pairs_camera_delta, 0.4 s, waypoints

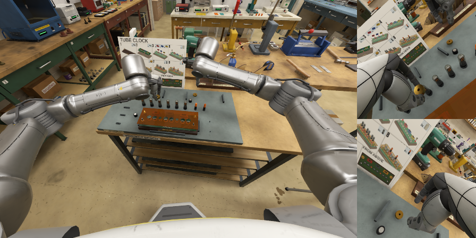R 107 -217 723, 0 65 76, 10 -75 65, 21, tips 14 25 134, 16 77 135, 7 47 80, -11 43 71. L -110 -120 657, 0 63 77, -23 75 -62, 10, tips 16 -32 134, 17 -68 135, 7 -49 68, -11 -47 60. Base. Head -4 50. Camera 554, 0 -64 -77

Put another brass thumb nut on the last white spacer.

R: position x=+0 y=-3 z=+20 rotation rx=+0.9 ry=+0.6 rz=+0.7 grip=+1 thumb thumb_x=+0 thumb_y=-1 thumb_z=+0 index index_x=+0 index_y=+0 index_z=-1 middle middle_x=+0 middle_y=+0 middle_z=+0 ring ring_x=+0 ring_y=+0 ring_z=+0 | L: position x=-64 y=+51 z=-25 rotation rx=-0.4 ry=-4.0 rz=-4.3 grip=-10 thumb thumb_x=+1 thumb_y=-14 thumb_z=-4 index index_x=+2 index_y=+14 index_z=-4 middle middle_x=+0 middle_y=+0 middle_z=+0 ring ring_x=+0 ring_y=+0 ring_z=+0 | base forward=+0 left=+0 turn_left=+0.0
